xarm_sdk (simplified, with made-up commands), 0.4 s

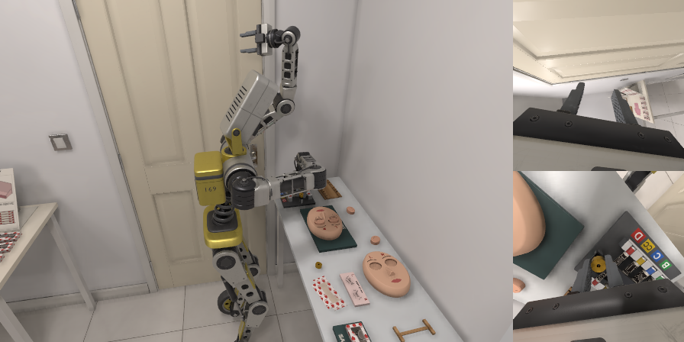R 377 138 64, 0 0 -100, -81 59 0, 24. L 128 241 785, -81 57 -15, -6 -33 -94, 50. Base. Camera -30 -1093 960, 12 85 -51, 99 -16 -3
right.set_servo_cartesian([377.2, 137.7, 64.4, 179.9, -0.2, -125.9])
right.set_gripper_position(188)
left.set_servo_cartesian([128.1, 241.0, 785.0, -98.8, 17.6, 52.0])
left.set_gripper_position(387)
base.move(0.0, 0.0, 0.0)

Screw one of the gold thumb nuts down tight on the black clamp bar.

right.set_servo_cartesian([377.7, 137.2, 64.4, 179.9, -0.2, -164.5])
right.set_gripper_position(126)
left.set_servo_cartesian([128.4, 241.0, 785.0, -98.8, 17.6, 52.0])
